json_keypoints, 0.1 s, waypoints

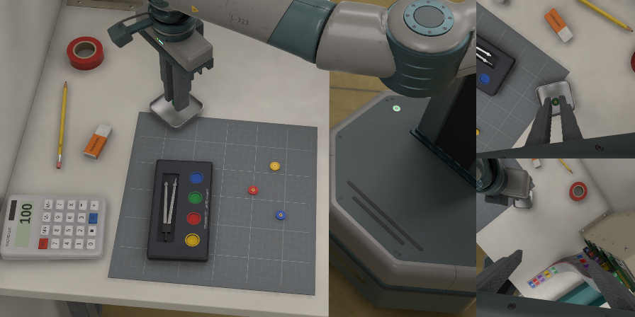R 483 -377 1028, 0 0 -100, 0 -100 0, 128. L 619 -236 835, 0 0 -100, 0 -100 0, 15. Camera 1040 342 1750, -39 -39 -84, -76 65 5
{"right": {"points": [483.3, -377.2, 1147.9, 483.1, -302.9, 1028.0, 483.1, -450.9, 1027.7]}, "left": {"points": [618.9, -236.7, 955.3, 618.8, -254.0, 835.3, 618.8, -219.0, 835.4]}}

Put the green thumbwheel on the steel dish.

{"right": {"points": [483.3, -376.8, 1147.7, 483.2, -302.7, 1027.7, 483.2, -450.7, 1027.6]}, "left": {"points": [618.8, -235.9, 950.1, 618.7, -250.3, 830.1, 618.7, -221.1, 830.1]}}
